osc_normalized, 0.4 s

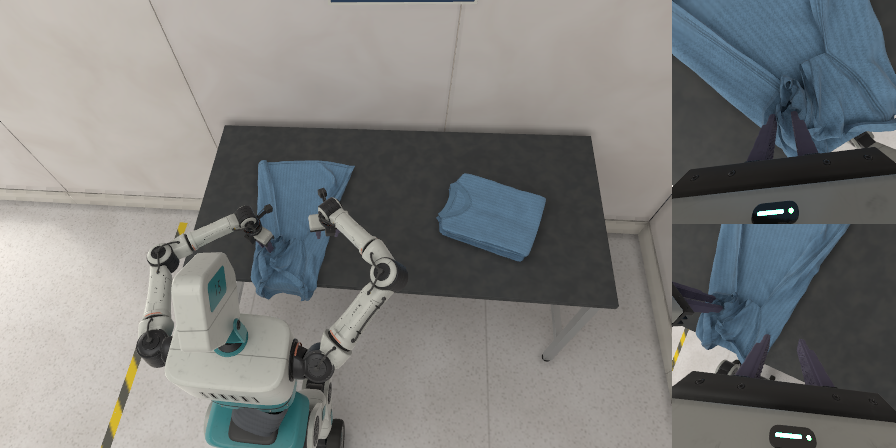R 545 -185 981, 21 17 -96, 26 -96 -11, 51. L 554 68 841, 9 -5 -99, -51 -86 0, 27. Base. Camera -326 -461 2553, 50 14 -86, 11 -99 -9

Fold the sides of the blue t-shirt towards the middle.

[0.000, 0.000, 0.000, 0.000, 0.000, 0.000, 0.20, -0.013, -0.014, -0.064, 0.000, 0.000, 0.000, 0.59, 0.000, 0.000, 0.000]
